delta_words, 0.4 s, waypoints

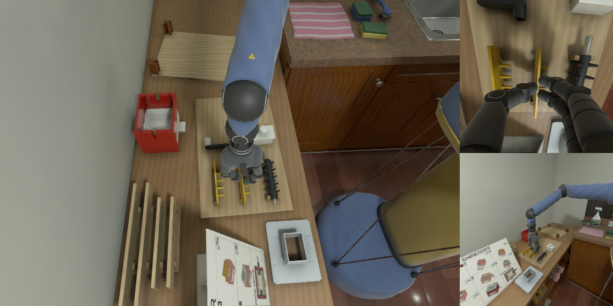R 50 779 374, 5 100 1, 99 -5 9, 0, tips 0 -8 176, 15 13 177, -15 13 177. Base. Camera 843, 2 86 51, 100 -2 0

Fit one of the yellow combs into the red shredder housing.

R left 1 up 23 away 1 tipaway 0t500528484i500479490m500478490 B500500500
